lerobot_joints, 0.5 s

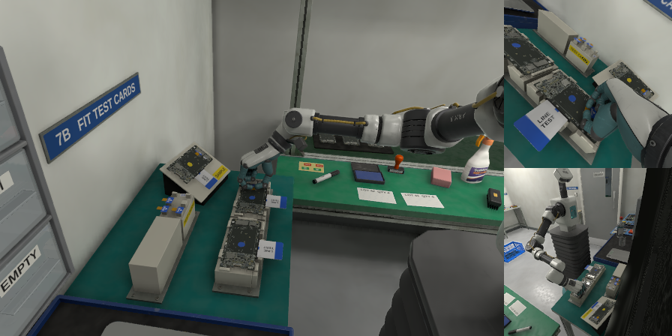R joints 2 57 84 87 -53 -32, 444 -478 47, 6 20 -98, 93 33 12, 0, tips 18 35 106, 19 54 109, 7 44 69, -9 41 61, -21 40 55. Torso joints 418. Base. Camera 342 310 594, 11 -85 -51, -99 -16 4
{"j1.pos": 1.9, "j2.pos": 56.9, "j3.pos": 84.4, "j4.pos": 87.2, "j5.pos": -53.4, "j6.pos": -32.3, "grip.pos": 0, "thumb_x.pos": 17.5, "thumb_y.pos": 34.9, "thumb_z.pos": 106.5, "index_x.pos": 18.7, "index_y.pos": 54.0, "index_z.pos": 108.8, "middle_x.pos": 6.6, "middle_y.pos": 43.6, "middle_z.pos": 69.4, "ring_x.pos": -9.5, "ring_y.pos": 41.0, "ring_z.pos": 61.4, "little_x.pos": -21.0, "little_y.pos": 40.2, "little_z.pos": 55.2, "t1.pos": 417.8, "forward.pos": 0.0, "left.pos": 0.0, "turn_left.pos": 0.0}

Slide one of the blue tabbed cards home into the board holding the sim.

{"j1.pos": 5.5, "j2.pos": 55.8, "j3.pos": 79.7, "j4.pos": 89.6, "j5.pos": -58.1, "j6.pos": -33.0, "grip.pos": 0, "thumb_x.pos": 17.3, "thumb_y.pos": 37.7, "thumb_z.pos": 105.4, "index_x.pos": 18.8, "index_y.pos": 52.1, "index_z.pos": 107.2, "middle_x.pos": 6.5, "middle_y.pos": 43.5, "middle_z.pos": 69.9, "ring_x.pos": -9.5, "ring_y.pos": 41.0, "ring_z.pos": 61.2, "little_x.pos": -20.6, "little_y.pos": 40.3, "little_z.pos": 55.2, "t1.pos": 417.8, "forward.pos": -0.1, "left.pos": 0.0, "turn_left.pos": 0.0}
